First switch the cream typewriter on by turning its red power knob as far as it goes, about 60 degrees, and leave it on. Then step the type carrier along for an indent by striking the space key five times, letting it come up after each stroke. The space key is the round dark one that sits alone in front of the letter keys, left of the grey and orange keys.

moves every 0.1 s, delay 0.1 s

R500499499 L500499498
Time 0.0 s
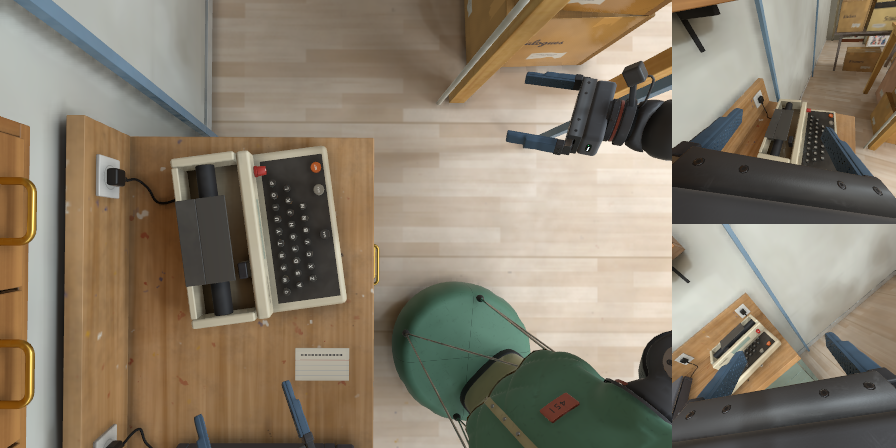C589 R573682301412538527539528588110e741701291 L467653193462541583591532526110e440715069

hold
R501498498e492512505
R501498498e492517506
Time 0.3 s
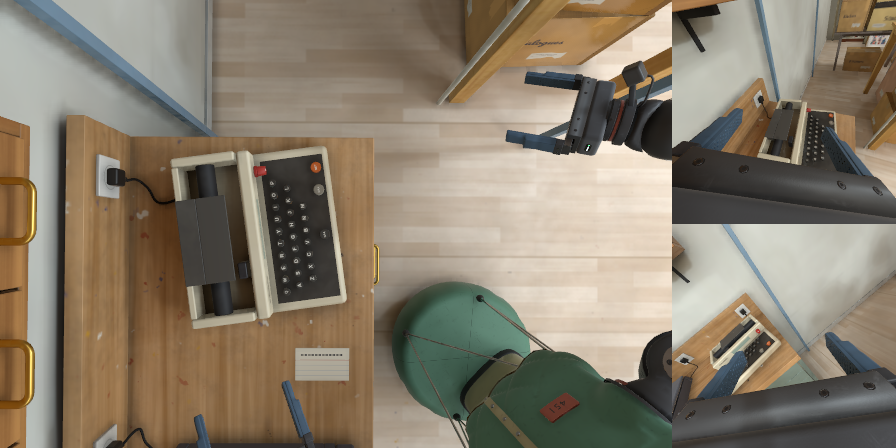C589 R573682302412538526539528588110e741702291 L467653193462541583591532526110e440715069

Re489520507
Re487523508
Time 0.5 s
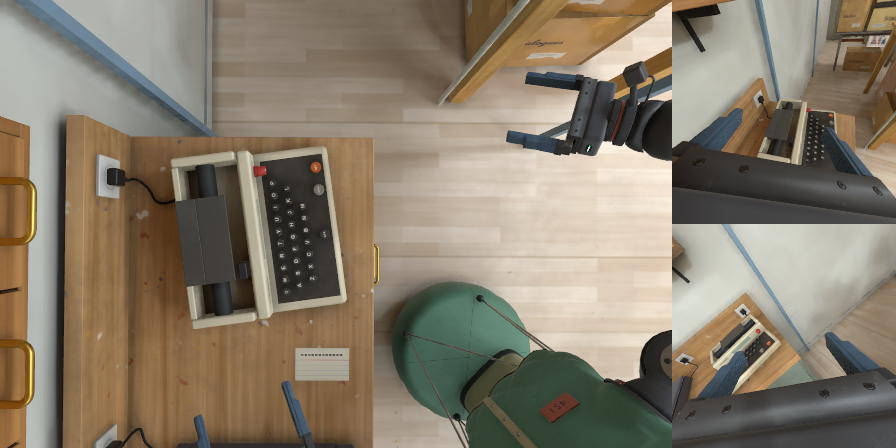C589 R574682301412538526539528588110e740704291 L467653192462541583591532526110e440715069

Re484529509 L501499499
Re483531509
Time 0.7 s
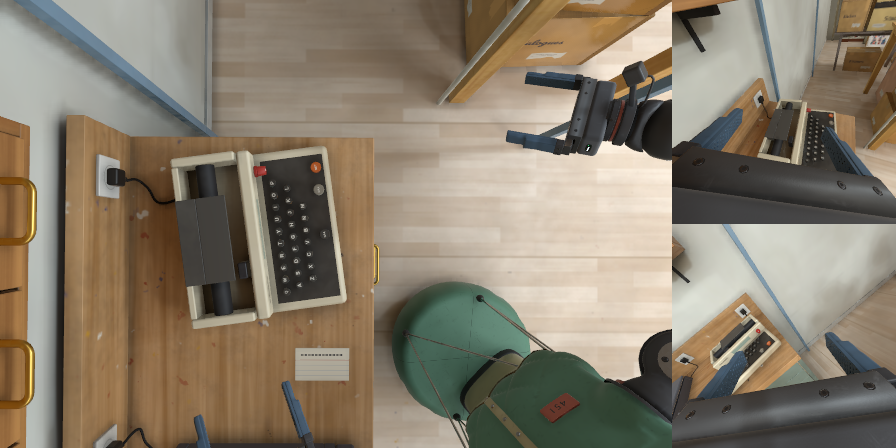C589 R573682301412538526539528588110e739707292 L467653192462541583591532526110e440715068

Re480533509
Re478537509
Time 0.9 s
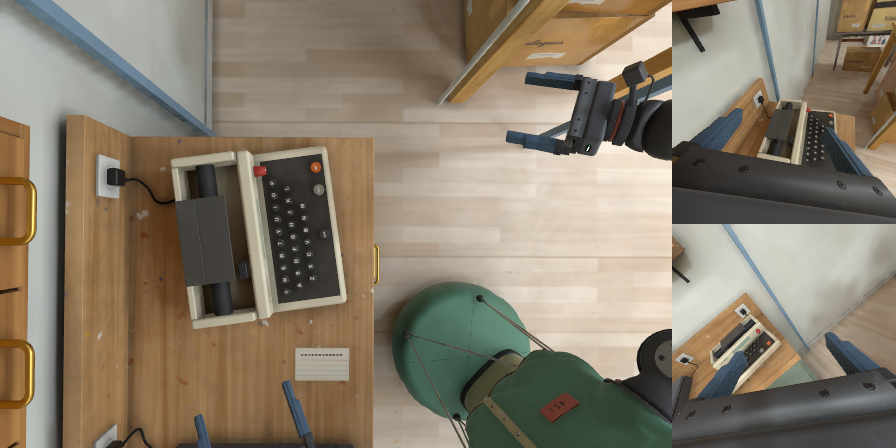C589 R573682301412539526539528588110e735714294 L467653193462541583591532526110e440715069

Re476540509
Re474541508
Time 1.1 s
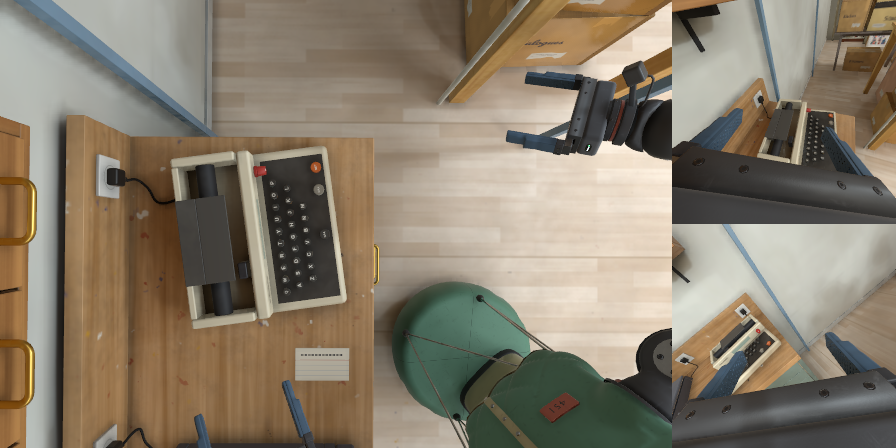C589 R573682301412538526538528588110e732722295 L467653193462541583591532526110e440715069

Re471541508
Re472535507
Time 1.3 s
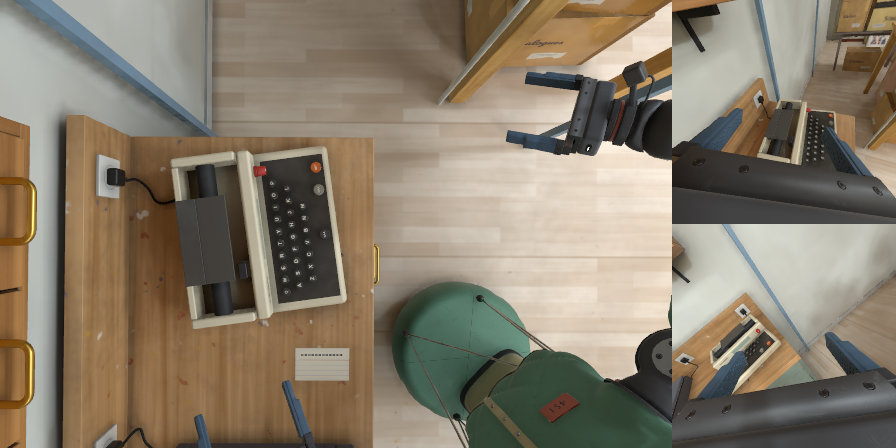C589 R574682301412538526538528588110e729726296 L467653193462541583591532526110e440715069

hold
hold
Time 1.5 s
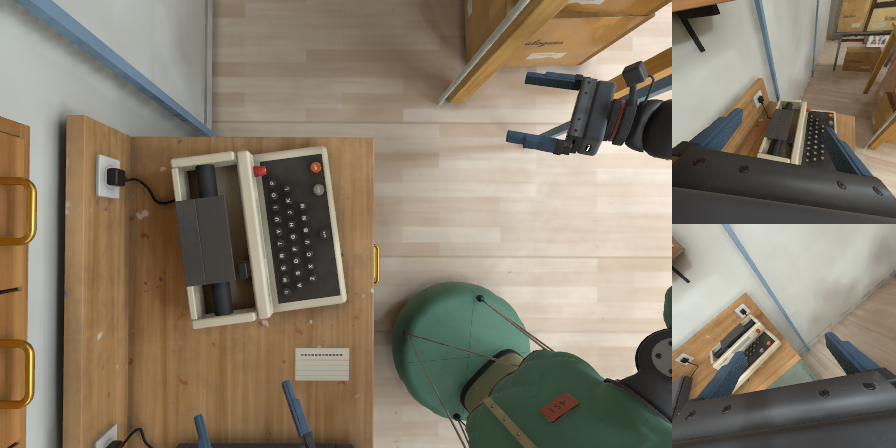C589 R574682301412538526538528588110e724733297 L467653193462541583591532526110e440715069

hold
hold
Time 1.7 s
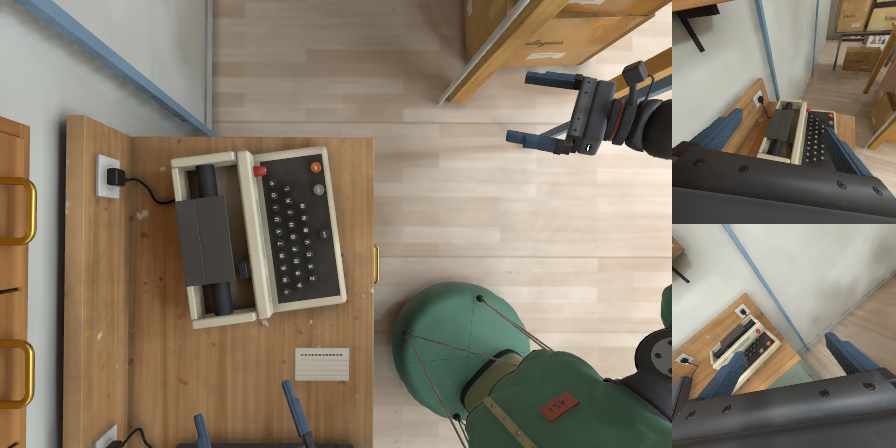C589 R573682302412538527539528588110e723734297 L467653193462541583591532526110e440715069

hold
R494509500
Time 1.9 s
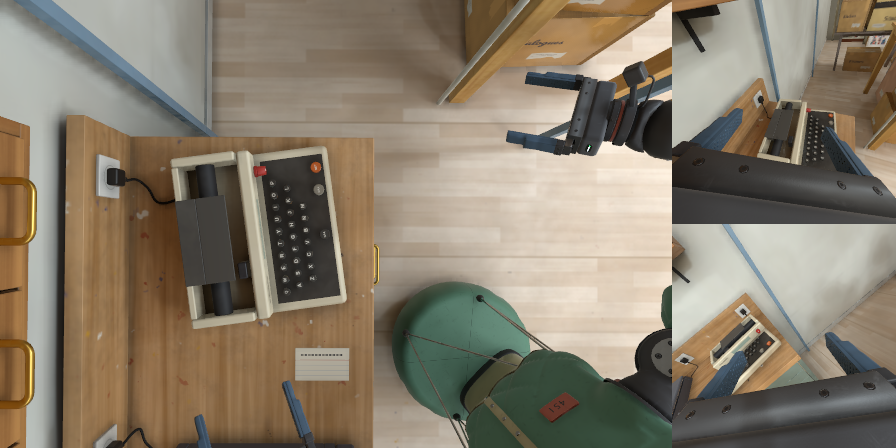C589 R574681301412538527539528588110e723734297 L467653193462541583591532526110e440715069

R487519500501499499500
R479529499
